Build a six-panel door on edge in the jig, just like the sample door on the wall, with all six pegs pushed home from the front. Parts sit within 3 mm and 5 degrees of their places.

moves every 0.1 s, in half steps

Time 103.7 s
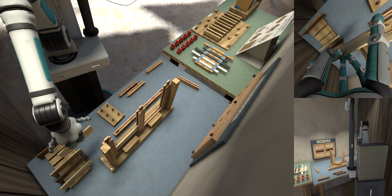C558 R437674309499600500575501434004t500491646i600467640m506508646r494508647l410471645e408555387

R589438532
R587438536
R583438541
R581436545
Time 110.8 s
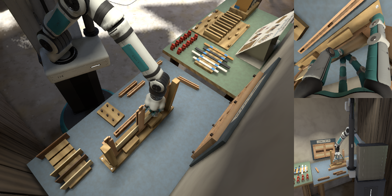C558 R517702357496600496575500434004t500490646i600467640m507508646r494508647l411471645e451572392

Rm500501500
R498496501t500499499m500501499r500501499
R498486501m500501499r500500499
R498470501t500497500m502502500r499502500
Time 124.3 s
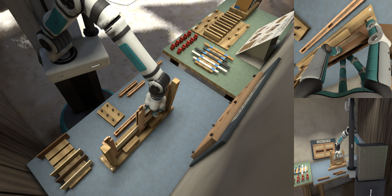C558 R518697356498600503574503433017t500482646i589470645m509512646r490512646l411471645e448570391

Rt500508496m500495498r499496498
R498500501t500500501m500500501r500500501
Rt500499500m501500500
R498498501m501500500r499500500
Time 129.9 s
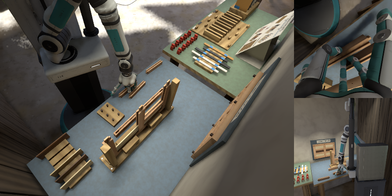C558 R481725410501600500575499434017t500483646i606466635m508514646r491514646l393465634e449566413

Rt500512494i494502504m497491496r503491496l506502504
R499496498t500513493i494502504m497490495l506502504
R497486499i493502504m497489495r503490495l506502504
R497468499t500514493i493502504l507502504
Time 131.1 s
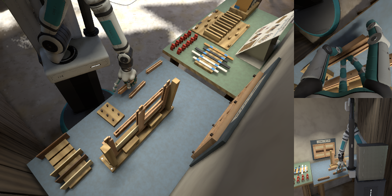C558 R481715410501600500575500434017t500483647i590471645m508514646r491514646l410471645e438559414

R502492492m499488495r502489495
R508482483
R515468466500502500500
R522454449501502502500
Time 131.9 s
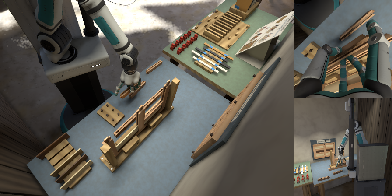C558 R487697391500600501574501433017t500483647i590471645m509513646r491513646l411471645e427555409

R502424424
R498422425
R491420426500502500500r500489495
R484420429
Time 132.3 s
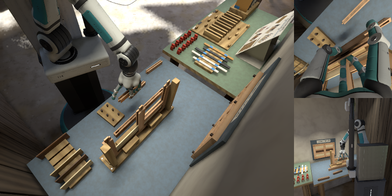C558 R487683377500600502574501433017t500482647i590471645m509513646r491513646l411471645e417552408

R479420432
R475418435501500502500
R477422433503500501500m501489496r499489496
R482428430502500499500
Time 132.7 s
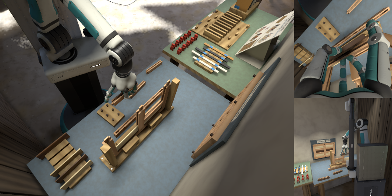C558 R483666362500600503573502432017t500482647i590471645m509513646r491513646l411471645e410550409

R496438423502500499500
R509446417503500498500
R516456410503500498500
R518462404505500497500
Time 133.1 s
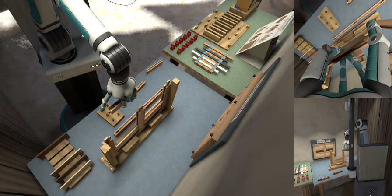C558 R483653345502600506573503432017t500482647i590471645m509513646r490513646l411471645e413552403

R513468405504498495500
R508474411502498496500t500516491m502488495
R502486431501500497500
R499498452501500497500
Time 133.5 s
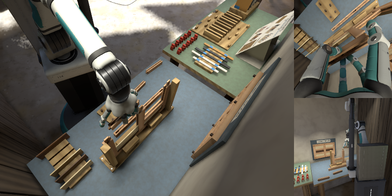C558 R486647326504600509574503433017t500482647i590471645m509513646r490513646l411471645e419556393

R497504473
R497508488499500498500
hold
hold
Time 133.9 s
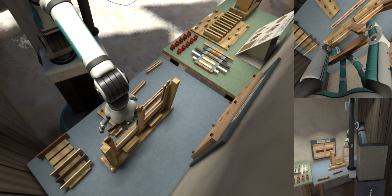C558 R486649321505599509574503433017t500482647i590471645m509513646r491513646l411471645e420557390

Rm503489496r498490496
hold
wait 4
R497496502
hold
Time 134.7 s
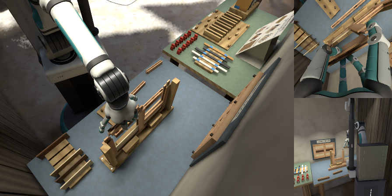C558 R486649321505599509574502433017t500482647i590471645m509513646r490513646l411471645e420557390

R497498502
hold
R498500501
R498512501
R498524501501500502500
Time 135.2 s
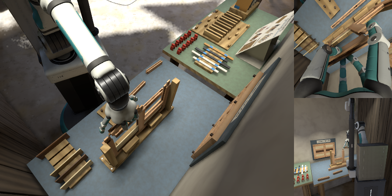C558 R486651321505599509574503433017t500482647i590471645m509513646r490513646l411471645e420557390

R497532499
R497530499
R497524502
R497518502
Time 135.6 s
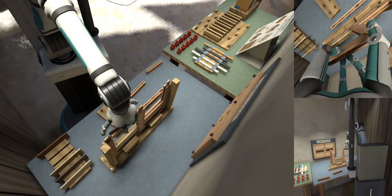C558 R486657321504599510574503433017t500482647i590471645m509513646r490513646l411471645e422558388

R496510501498500501500m504489496r497489496
R494506499495500503500
R498506501493500504500
R499508503493500507500
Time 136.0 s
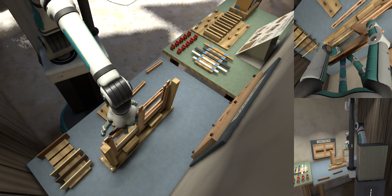C558 R486659321501600506574503433017t500482647i590471645m510513646r490513646l411471645e423558388

R501512504494500506500
R501516504495500503500
R498512504
R497504502498500501500
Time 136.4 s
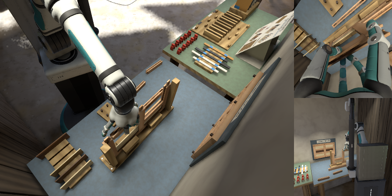C558 R486662321499600504574503433017t500482647i590471645m510513646r490513646l411471645e424559388

hold
hold
hold
R497514499t500517490
R497534499
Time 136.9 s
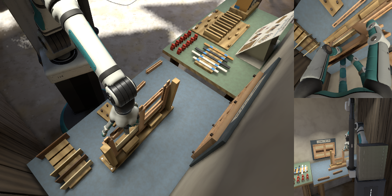C558 R486663321498600503574503433017t500482647i590471645m510513646r490513646l411471645e425559388

R497558499
R498574501
R497582502
R496580501
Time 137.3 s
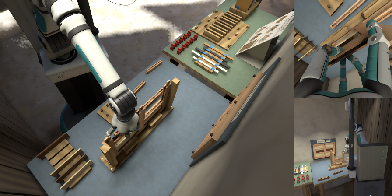C558 R486678321498600504574504433017t500482647i590471645m510513646r490513646l411471645e429563383

R496576501500500500500
R497570502
R497552502
R497536502
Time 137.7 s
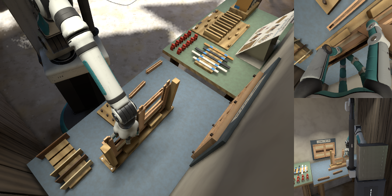C558 R486693321498600504574504433017t500482647i590471645m510513646r490513646l411471645e433567378

R497522499m503490497
R497514499
hold
R497504502
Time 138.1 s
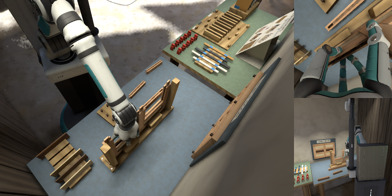C558 R486696321498600504574504433017t500483647i590471645m510513646r490513646l411471645e434569377

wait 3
Rt500509495m500495498r499495498
R497502502t500499500m500499500r500499500
Rm501500500r499500500
R497498502m501501500r499501500
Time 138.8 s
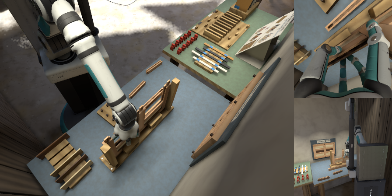C558 R486697321498600504574504433020t500480647i590471645m510514647r490514646l411471645e435569377

R496488501t500500499m501501500r499501500
R496472501m501501500r499501500
R498446501t500496500i502499499m504504500r497504500l498500499
R498424501t500492500i512496493m506507500r495507500l488496493
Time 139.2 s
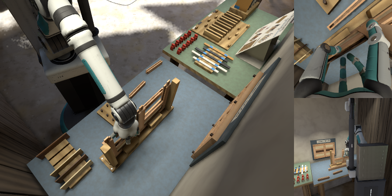C558 R486689321498600504574504433026t500478647i590471645m512516647r488517646l410471645e433566379

R497406499t500493500i513496492m505506500r496506500l485495491
R497396499t500497500i513496492l484495490
R499390498i512496491m501501500l487496490
R497390499i510496492l491497493
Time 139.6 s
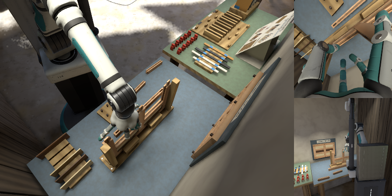C558 R486670321498600503574503433037t500473647i605466636m516521647r485521646l393465635e426560386

R493394497i507497494l494498495
R484402494i505498496
R467424483
R449448474500500500500
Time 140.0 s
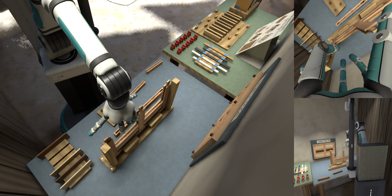C558 R482649318498600503574504433037t500474647i613463629m516521647r485522646l388463630e420557391

R428474464
R412490458499500498500l499500499
R402502458
R400508459497498499500
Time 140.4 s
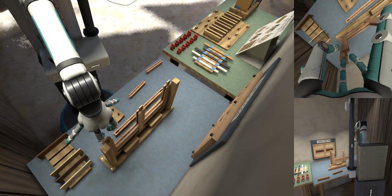C558 R463647310500600503574502433037t500474647i612463630m516521647r485522646l389464631e414555391

R408520460497498499500
R418534461l498499498
R432556459
R442570457
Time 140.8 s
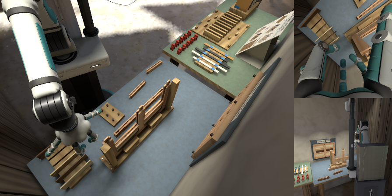C558 R447657301500600502575501434037t500474647i612463630m516521647r485522646l388463630e410555388

R448582458497500499500l499500499
R450586461
R451588466
R448588470
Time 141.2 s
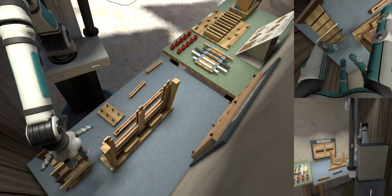C558 R438673293501600502575501434037t500474647i612463630m516521647r485522646l389464631e410560377

R445590472
R444588477497500499500l498499498
R448578484
R454566490
